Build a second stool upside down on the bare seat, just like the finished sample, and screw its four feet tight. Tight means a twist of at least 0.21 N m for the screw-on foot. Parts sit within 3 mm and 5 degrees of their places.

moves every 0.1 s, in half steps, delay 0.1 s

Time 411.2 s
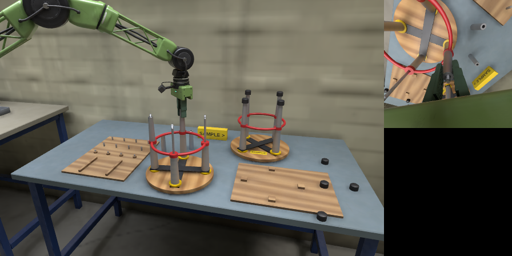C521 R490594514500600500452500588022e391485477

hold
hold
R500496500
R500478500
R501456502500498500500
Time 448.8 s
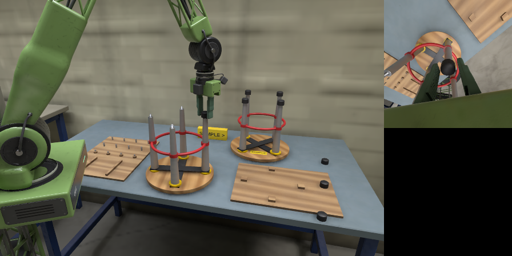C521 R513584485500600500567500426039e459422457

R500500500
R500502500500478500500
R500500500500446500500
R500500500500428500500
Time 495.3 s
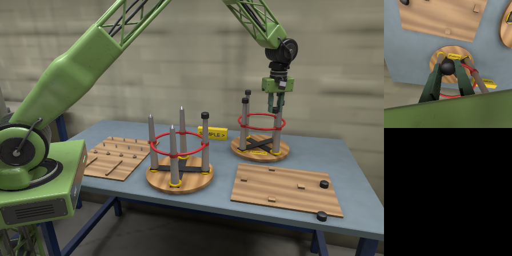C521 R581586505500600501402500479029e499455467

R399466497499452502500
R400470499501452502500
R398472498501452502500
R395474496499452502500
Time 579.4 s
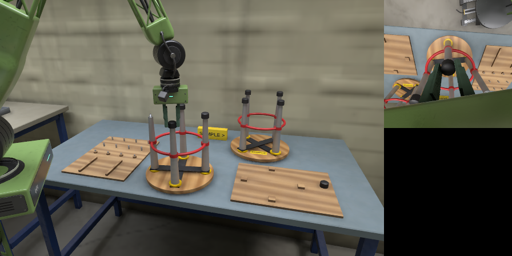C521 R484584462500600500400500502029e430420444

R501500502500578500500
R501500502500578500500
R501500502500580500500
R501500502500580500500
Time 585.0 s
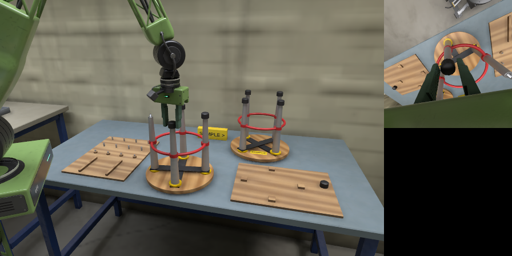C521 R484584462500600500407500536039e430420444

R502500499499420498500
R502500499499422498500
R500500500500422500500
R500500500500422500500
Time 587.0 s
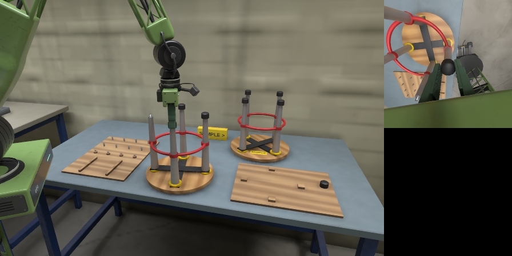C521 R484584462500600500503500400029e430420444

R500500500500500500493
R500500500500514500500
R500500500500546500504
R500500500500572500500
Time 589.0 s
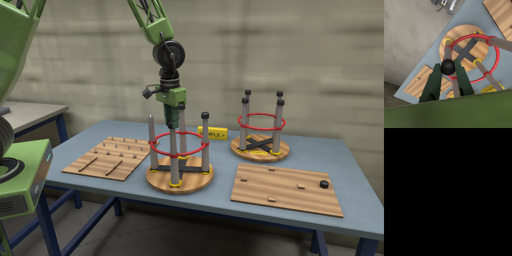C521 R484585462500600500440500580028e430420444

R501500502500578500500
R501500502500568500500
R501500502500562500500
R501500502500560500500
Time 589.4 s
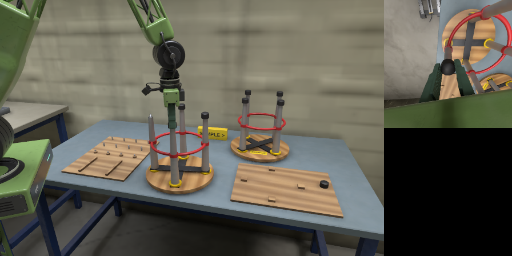C521 R484585462500600500491500600028e430420444

R501500502500560500500
R501500502500560500500
R501500502500562500500
R501500502500562500490
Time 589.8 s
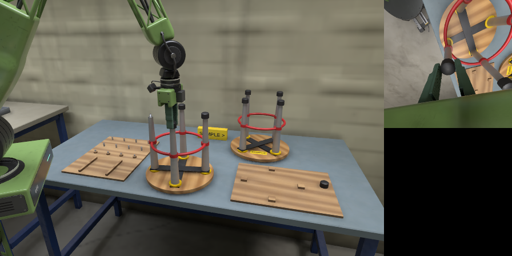C521 R484585462500600499536500593030e430420445

R501500502500560500500
R501500502502560499500
R501500502502552499500
R501500502500530500500
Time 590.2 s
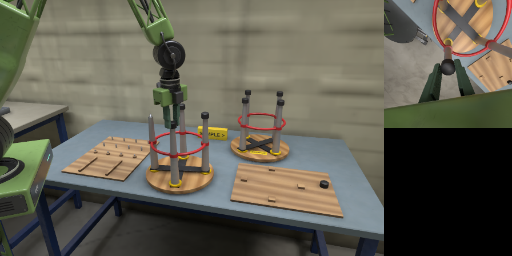C521 R484585462500600500573500569028e430420444

hold
R501500502500502500504
hold
hold
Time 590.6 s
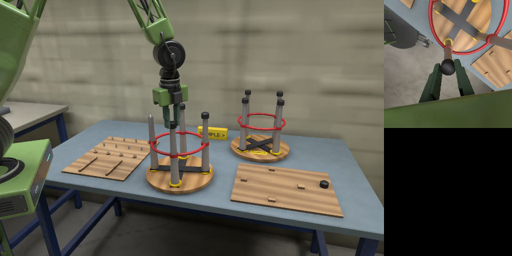C521 R484585462500600500578500563028e430420444

hold
R502500501500516500500
R502500501500530500500
R501500502500536500500
R501500502500534500500
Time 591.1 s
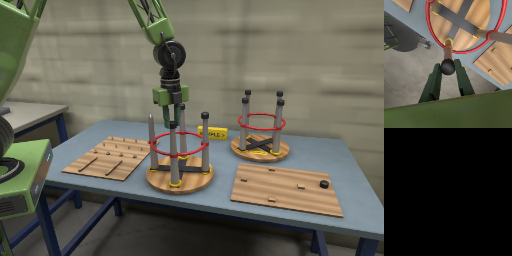C521 R484585462500600500584500554029e430421445

R502500501500520500500
hold
hold
R500500500500500500500
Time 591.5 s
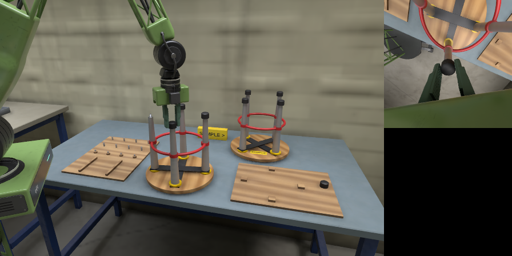C521 R484585462499600500591501540029e430421445

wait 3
R500500500500500500514
R500500500500500500508
hold
hold
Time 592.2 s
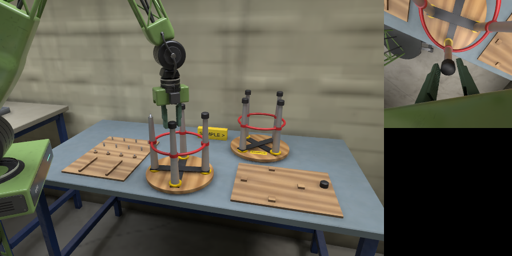C521 R484585462499600500591501540037e430421445

hold
R502484499
R506462500
R521458500500494500500
R546468500500488500507
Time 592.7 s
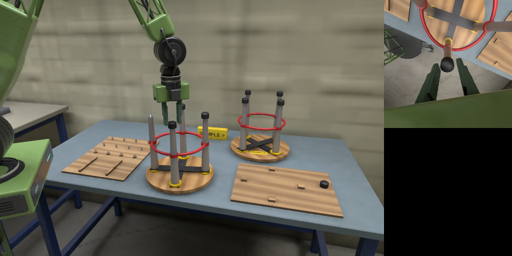C521 R484581462499600500591501540037e427419443

R572492498500478500500
R591512497500468500500
R601528499500460500500
R599536497501454498500
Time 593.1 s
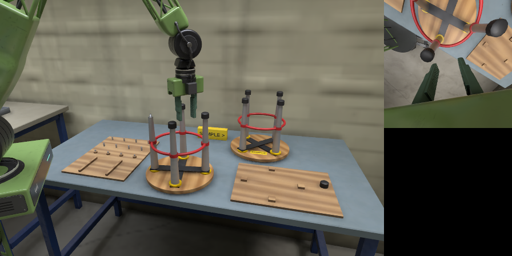C521 R499578462499600500583501555044e433422443

R595540498501452498500
R595540498499452498500
R597542498500452500500
R595542498500452500500
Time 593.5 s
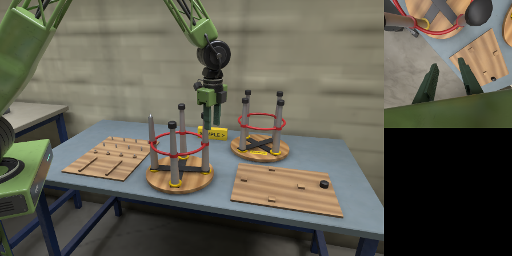C521 R521586462500600500558500581044e451433444

R595544496499452498500
R593544497501452498500
R593544497501452498500
R595544498499452498500
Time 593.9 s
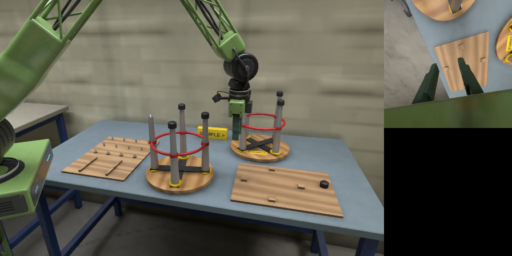C521 R542596461499600500524500597044e467446444

R594544501499452498500
R593546499502454499500
R593544497502454499500
R595546496499452498500
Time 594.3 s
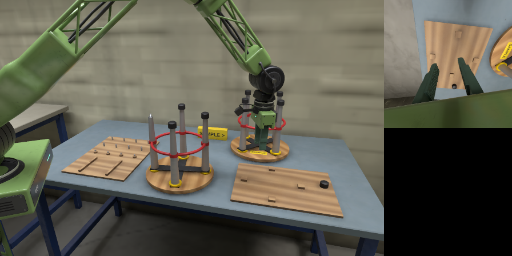C521 R563605461499600500488499599044e482462445

R593546499499452498500
R593546499499452498500
R593546499501452498500
R593546499501452498500
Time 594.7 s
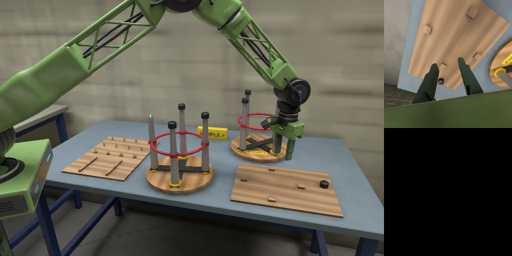C521 R584616461499600500452500588044e496480445

R595546496499454498500
R595546498499456498500
R595548498500462500500
R593548499501472498500
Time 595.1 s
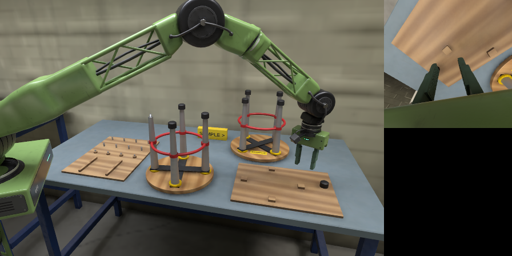C521 R605626461499600500424499565044e508502444

R579542499501484498500
R556528499499492498500
R531514500
R511504501
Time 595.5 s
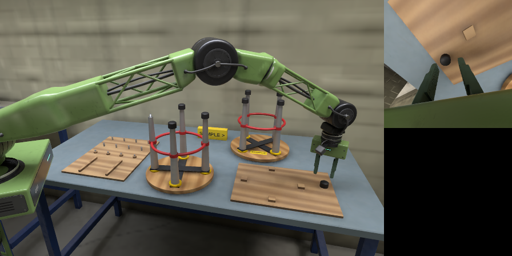C521 R621634460499600500415499553044e517526444

hold
hold
hold
R502520499
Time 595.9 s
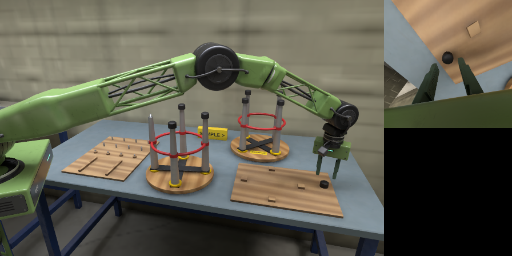C521 R623635460500600500415500553044e517528444

R502540499
R500546500500498500500
R500536500
R500528500
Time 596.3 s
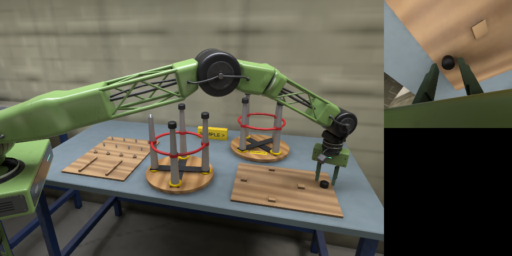C521 R623642460500600500415500552044e518532444

R500522500
R500508500
hold
R500500500499500498460
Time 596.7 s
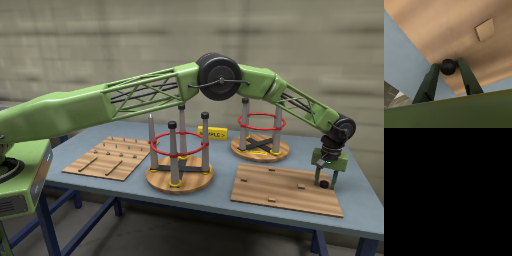C521 R623646460500600500415500552044e519535444

R500498500499500498460
R500498500500500500460
hold
hold
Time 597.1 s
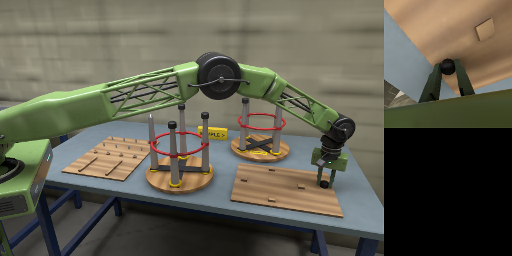C521 R623646460500600500415500552029e519535444

hold
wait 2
R500482500
R498458501
R490428503500496500500
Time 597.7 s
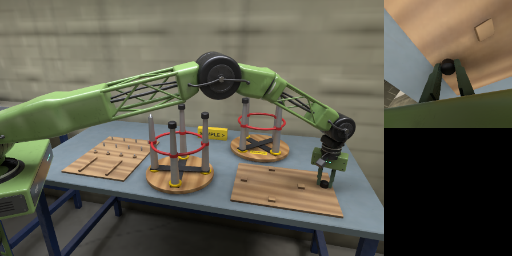C521 R623643460500600500415500552028e518532444

R481412505500492500500
R463398508500484500500
R447400511501476502500
R433406513501468502500
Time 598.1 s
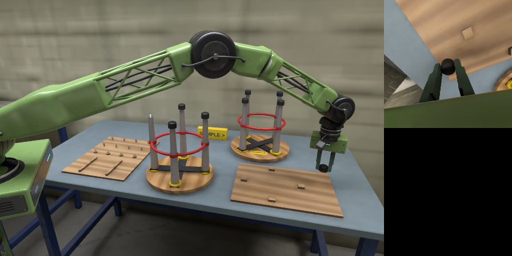C521 R618626461501600500411501546028e514516445

R425416515501462502500
R417424515500460500500
R411432517499458502500
R405438518499458502500
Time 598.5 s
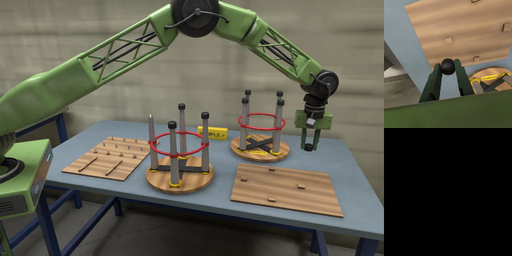C521 R602607464501600501402501520028e501489446

R404442521501458502500
R402446519501458502500
R402452519501458502500
R400456520499458502500
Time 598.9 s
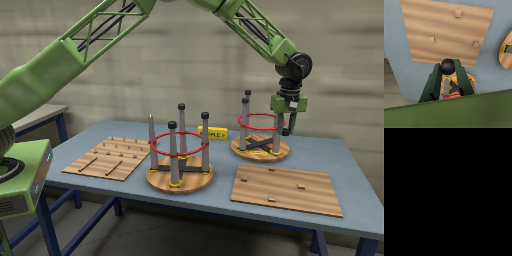C521 R581594468501600501401501488028e486467448

R396458521498458501500
R394462522500460500500
R394464522501460502500
R396468521501458502500
